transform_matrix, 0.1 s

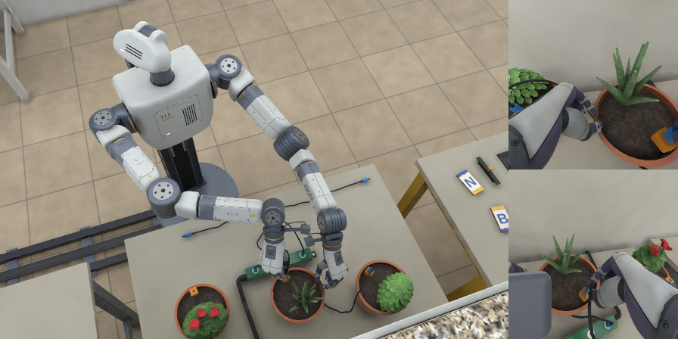R 737 39 222, 28 21 -94, 61 -79 0, 0, tips 15 38 124, 16 54 125, 7 45 63, -10 43 56, -22 42 51. L 810 132 165, 3 -43 -90, -100 -4 -1, 5, tips 15 -33 124, 15 -61 125, 6 -44 74, -10 -40 66, -21 -39 60. Base. Camera 1007 -219 1540, -42 24 -87, 52 86 -1
right matrix: 0.742 0.608 0.281 0.737 0.571 -0.794 0.210 0.039 0.351 0.005 -0.936 0.222; gripper: 0.000; thumb: 0.015 0.038 0.124; index: 0.016 0.054 0.125; middle: 0.007 0.045 0.063; ring: -0.010 0.043 0.056; little: -0.022 0.042 0.051
left matrix: 0.028 -0.999 0.025 0.810 -0.902 -0.036 -0.430 0.132 0.430 -0.011 -0.903 0.165; gripper: 0.005; thumb: 0.015 -0.033 0.124; index: 0.015 -0.061 0.125; middle: 0.006 -0.044 0.074; ring: -0.010 -0.040 0.066; little: -0.021 -0.039 0.060
base: 0.000 0.000 0.000

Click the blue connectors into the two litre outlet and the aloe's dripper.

right matrix: 0.747 0.607 0.272 0.738 0.570 -0.795 0.207 0.039 0.342 0.000 -0.940 0.210; thumb: 0.017 0.054 0.118; index: 0.019 0.038 0.118; little: -0.022 0.042 0.052
left matrix: 0.031 -0.999 0.017 0.810 -0.905 -0.035 -0.424 0.134 0.424 -0.002 -0.905 0.154; gripper: 0.014; thumb: 0.008 -0.023 0.125; index: 0.015 -0.062 0.126; little: -0.021 -0.039 0.059
